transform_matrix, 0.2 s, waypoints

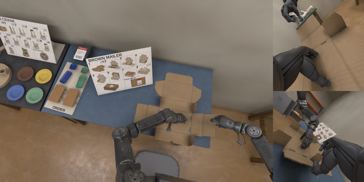R 451 -216 123, 12 40 -91, 26 87 41, 20, tips 14 17 90, 14 62 91, 5 37 62, -8 34 55, -18 33 50. L 435 -19 13, 1 -2 -100, -24 97 -2, 81, tips 13 8 103, 18 -89 104, 4 -89 105, -11 -90 102, -23 -87 86. Base. Camera 191 230 1098, 35 7 -93, 21 -98 1
right matrix: -0.958 0.262 0.119 0.451 0.288 0.871 0.398 -0.216 0.000 0.415 -0.910 0.123; gripper: 0.020; thumb: 0.014 0.017 0.090; index: 0.014 0.062 0.091; middle: 0.005 0.037 0.062; ring: -0.008 0.034 0.055; little: -0.018 0.033 0.050
left matrix: -0.970 -0.242 0.012 0.435 -0.242 0.970 -0.022 -0.019 -0.006 -0.025 -1.000 0.013; gripper: 0.081; thumb: 0.013 0.008 0.103; index: 0.018 -0.089 0.104; middle: 0.004 -0.089 0.105; ring: -0.011 -0.090 0.102; little: -0.023 -0.087 0.086
base: 0.000 0.000 0.000

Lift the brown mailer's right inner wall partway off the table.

right matrix: -0.960 0.262 0.096 0.442 0.279 0.902 0.330 -0.181 0.000 0.343 -0.939 0.140; gripper: 0.039; thumb: 0.013 0.002 0.098; index: 0.013 0.078 0.100; little: -0.017 0.033 0.050
left matrix: -0.971 -0.240 -0.002 0.435 -0.240 0.971 0.004 -0.018 0.001 0.004 -1.000 0.025; thumb: 0.014 0.006 0.104; index: 0.018 -0.090 0.105; middle: 0.004 -0.095 0.105; ring: -0.010 -0.090 0.102; little: -0.024 -0.088 0.085
